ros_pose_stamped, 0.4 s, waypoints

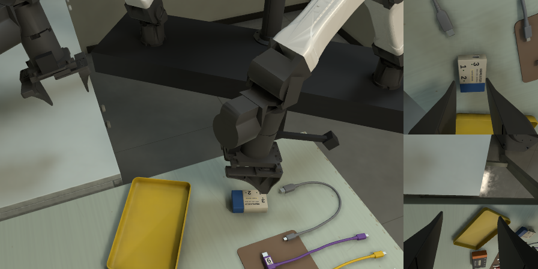R 412 -330 179, 9 27 -96, -64 75 15, 72. L 425 81 69, 9 -15 -98, 92 39 3, 40. Camera 930 117 690, -67 -22 -71, -30 95 0
right_pose: {position: {x: 0.4122, y: -0.3298, z: 0.1789}, orientation: {x: -0.332, y: 0.932, z: 0.114, w: 0.089}}
right_gripper: {position: 0.0720}
left_pose: {position: {x: 0.4249, y: 0.0814, z: 0.0694}, orientation: {x: 0.550, y: 0.830, z: -0.035, w: 0.080}}
left_gripper: {position: 0.0395}

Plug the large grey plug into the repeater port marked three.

right_pose: {position: {x: 0.4619, y: -0.2202, z: 0.1401}, orientation: {x: -0.506, y: 0.829, z: 0.188, w: 0.147}}
left_pose: {position: {x: 0.4107, y: 0.1041, z: 0.0743}, orientation: {x: 0.501, y: 0.849, z: -0.068, w: 0.150}}
